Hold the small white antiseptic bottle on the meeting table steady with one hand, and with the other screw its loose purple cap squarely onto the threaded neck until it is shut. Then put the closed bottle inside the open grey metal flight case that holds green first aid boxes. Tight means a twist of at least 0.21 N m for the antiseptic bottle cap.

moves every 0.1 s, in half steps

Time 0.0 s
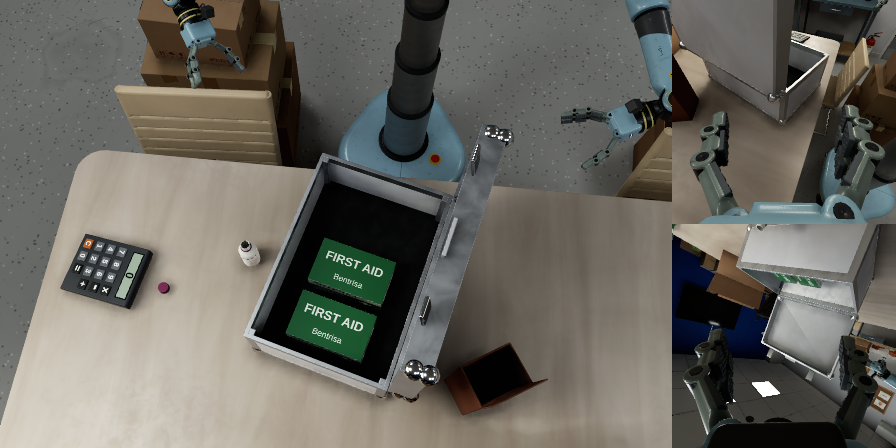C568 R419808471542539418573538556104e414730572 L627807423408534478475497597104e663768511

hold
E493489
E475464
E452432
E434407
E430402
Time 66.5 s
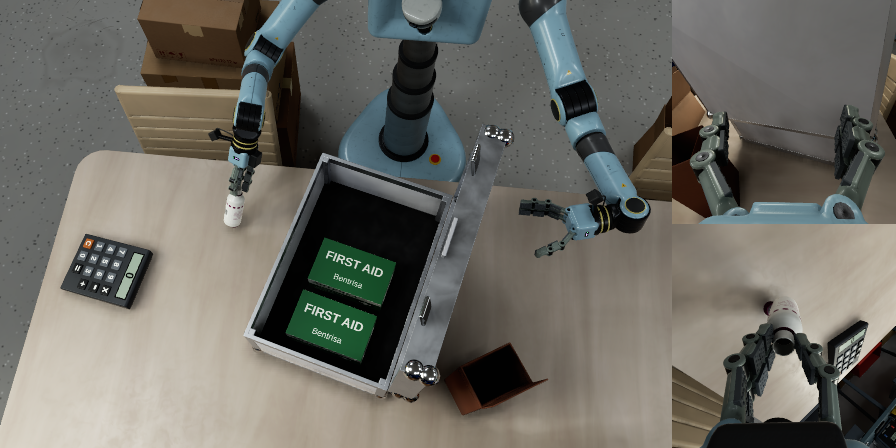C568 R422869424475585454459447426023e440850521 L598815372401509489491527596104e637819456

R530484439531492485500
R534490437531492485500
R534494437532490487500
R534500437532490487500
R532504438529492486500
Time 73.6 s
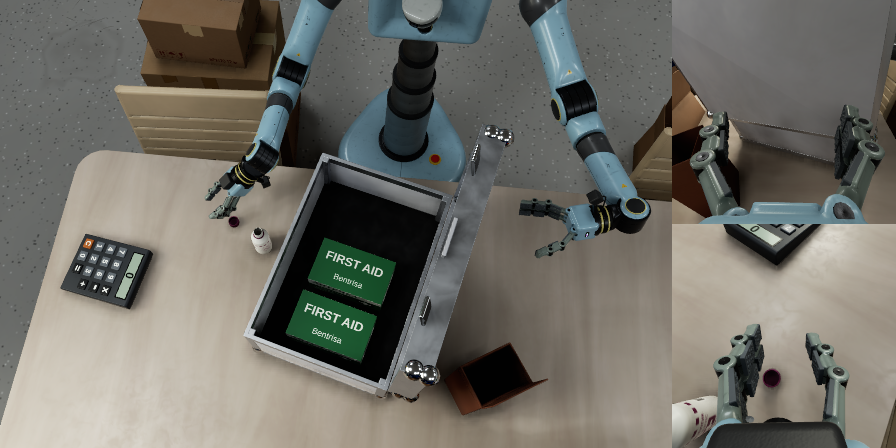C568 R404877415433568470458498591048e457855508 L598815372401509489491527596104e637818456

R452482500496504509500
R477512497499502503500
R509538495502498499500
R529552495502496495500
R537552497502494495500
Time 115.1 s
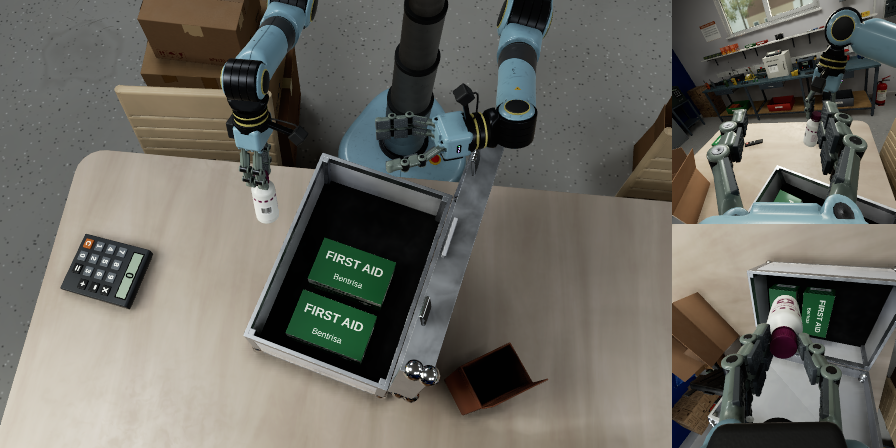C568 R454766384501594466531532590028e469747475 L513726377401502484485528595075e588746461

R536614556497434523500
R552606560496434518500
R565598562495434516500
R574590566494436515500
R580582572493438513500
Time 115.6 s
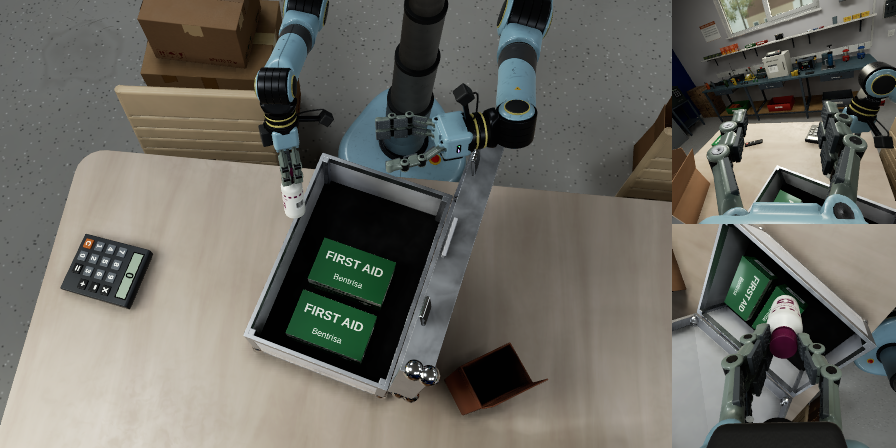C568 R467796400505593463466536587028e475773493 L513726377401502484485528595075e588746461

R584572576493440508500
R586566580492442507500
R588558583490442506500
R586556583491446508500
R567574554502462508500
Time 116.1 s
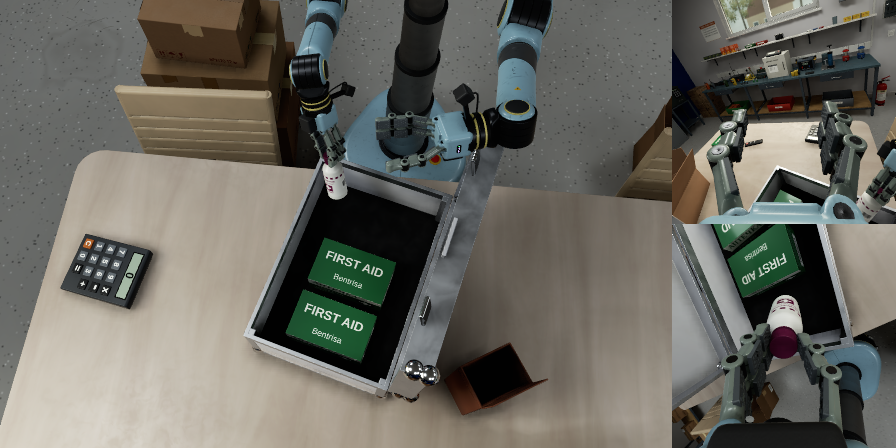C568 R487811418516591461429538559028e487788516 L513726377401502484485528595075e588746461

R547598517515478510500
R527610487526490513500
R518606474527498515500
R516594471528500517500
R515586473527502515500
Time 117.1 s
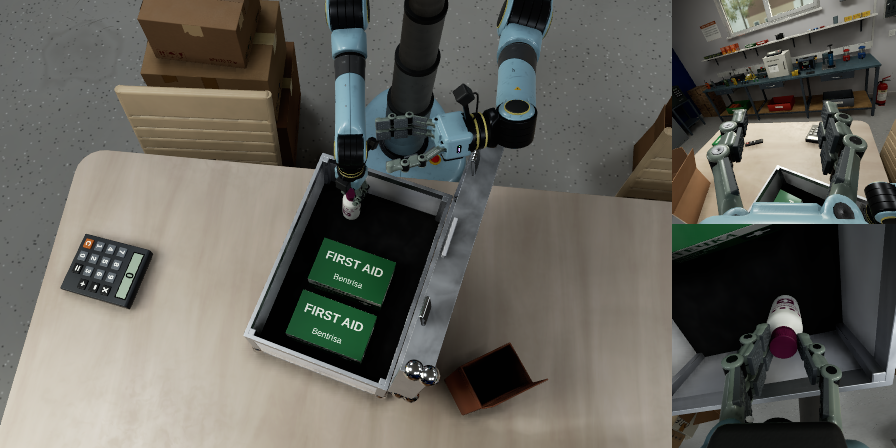C568 R500857414501600499416501555028e498770489 L513726377401502484485528595075e587746461

hold
hold
hold
hold
hold
hold
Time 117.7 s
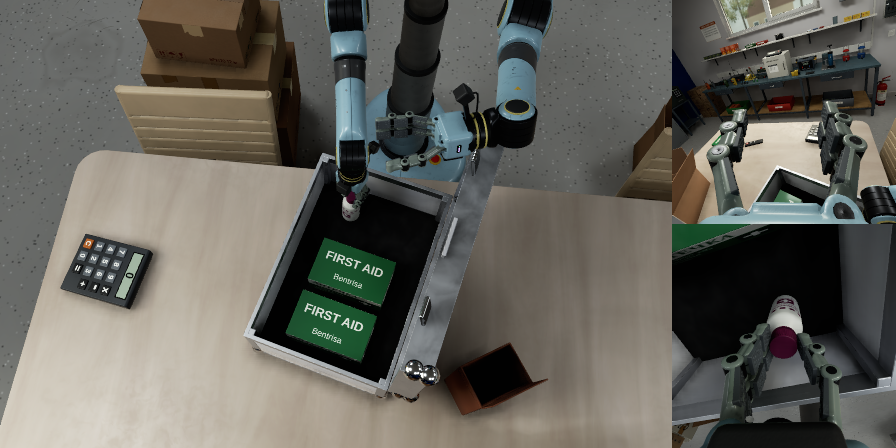C568 R500858413500600500417500555028e497767485 L513726377401502484485528595075e587746461

L500498500
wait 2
L501500502
hold
R501498502
R499500503
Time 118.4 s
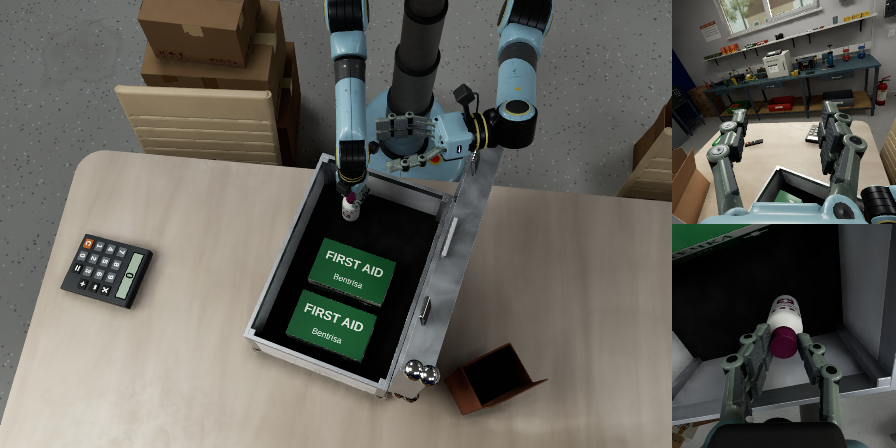C568 R500858413500600500417500556028e497767485 L513726377401502484485528595075e588746461

R500502504500498500500
R500504504
R500506504
R501506502
R500504500
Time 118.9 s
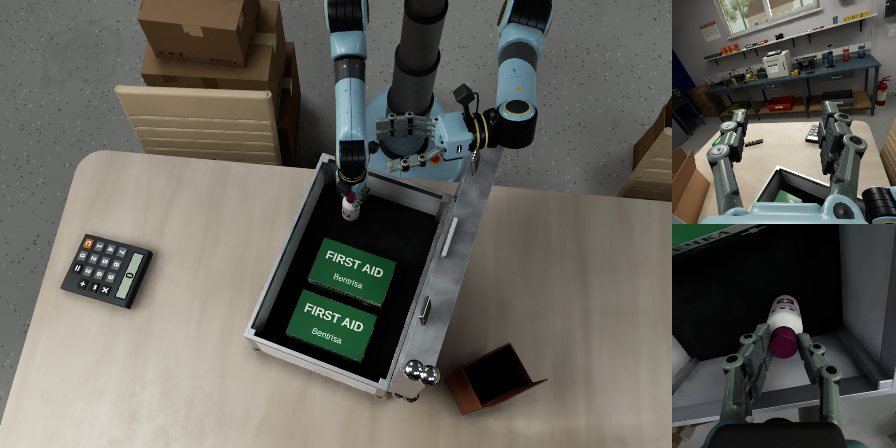C568 R500859414500600500416500555028e497767485 L513726377401502484485528595075e588746461

R500506500
R500500500
hold
hold
hold
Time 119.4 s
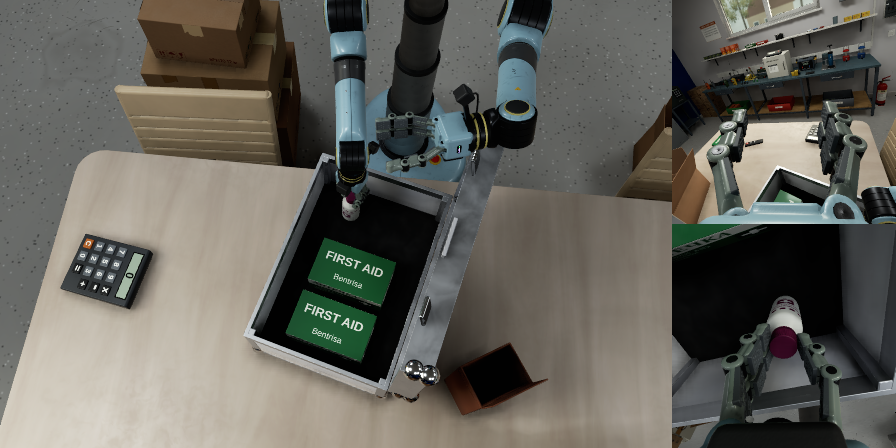C568 R500859414500600500416500555028e497767485 L513726377401502484485528595075e588746461

hold
hold
R501500502499500498527
hold
hold
hold
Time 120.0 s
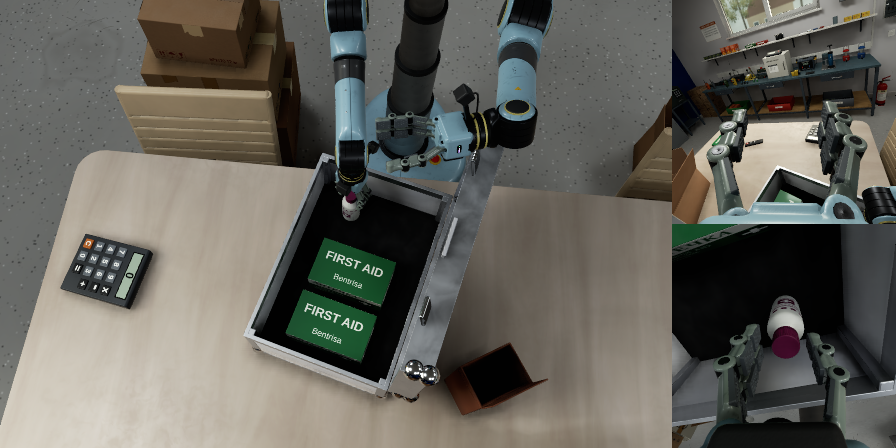C568 R500859414501600500416501555055e497767486 L513725377401502484485528595075e588746461

hold
hold
R500486500
R499462503
R498440505494500497500
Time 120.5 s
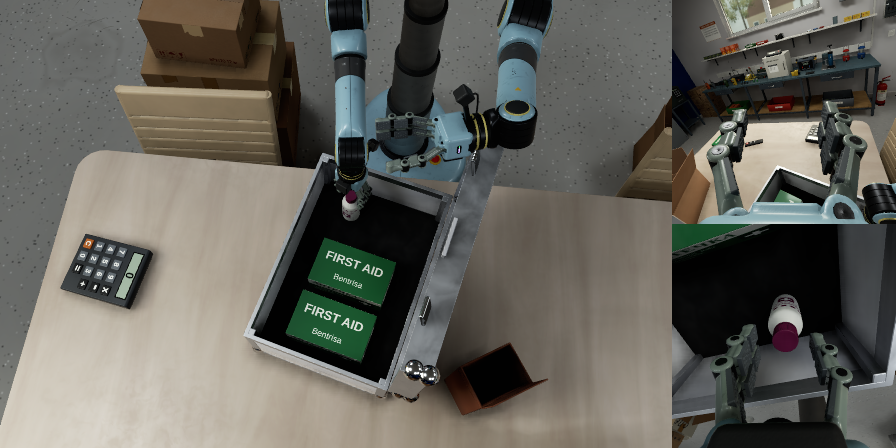C568 R499854414501600499416501555056e498770488 L513726377401502484485528595075e588746461

R495426512484500493500
R491420517477500488500
R489412522470500483500
R487408526463498479500
R489416525466498480500
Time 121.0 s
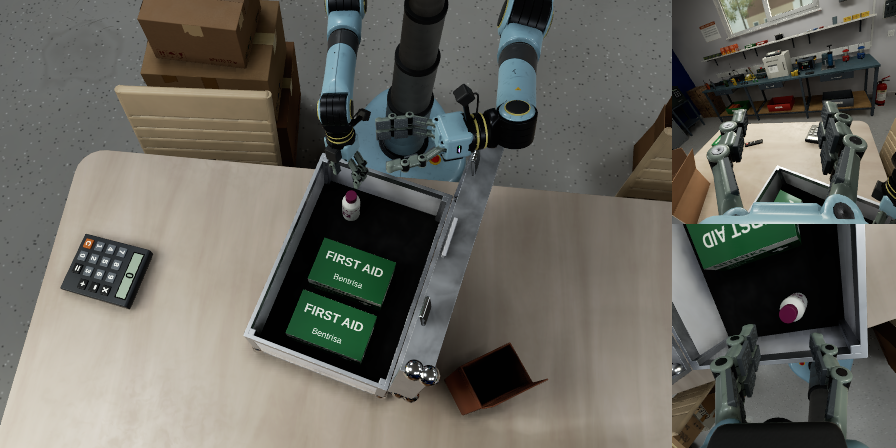C568 R497835417512597478418522552056e497785509 L513726377401502484485528595075e588746461

R490432519472500483500
R495460512485500490500
hold
R502498499499500498500
hold
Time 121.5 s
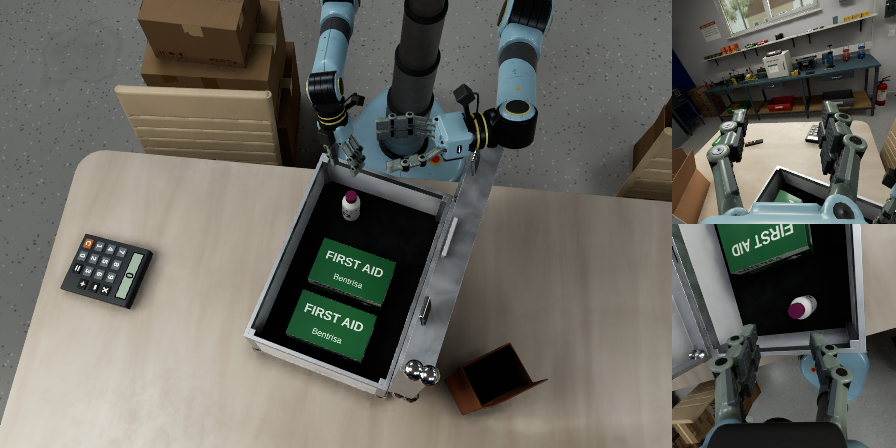C568 R496826420519592466420535548056e494789517 L513726377401502484485528595075e588746461

hold
hold
hold
hold
hold
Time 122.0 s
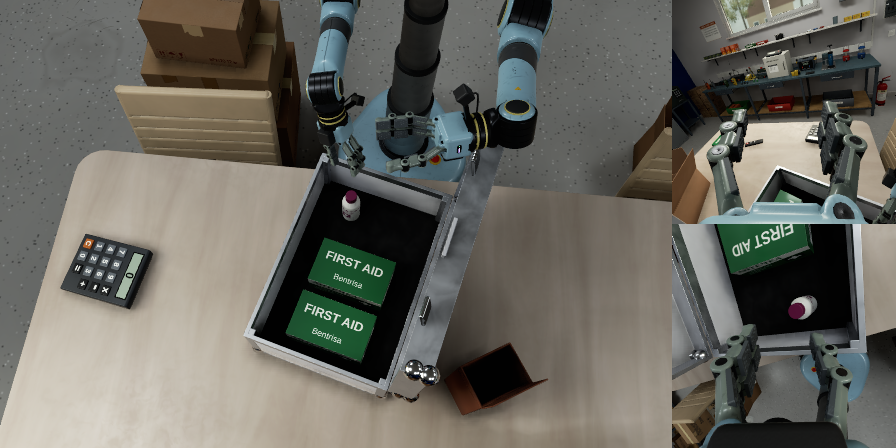C568 R496826420519592465420535548056e493789517 L513726377401502484485528595075e588746461

hold
hold
hold
hold
hold
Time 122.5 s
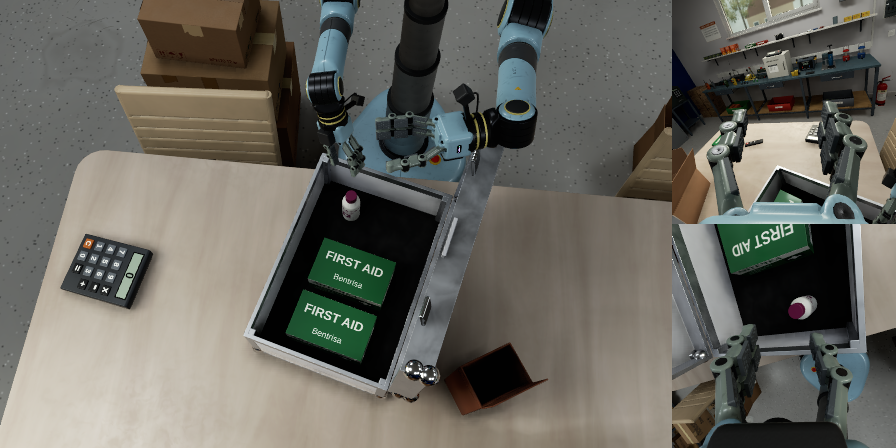C568 R496826420519592465420535548056e493789517 L513725377401502484485528595075e588746461

done
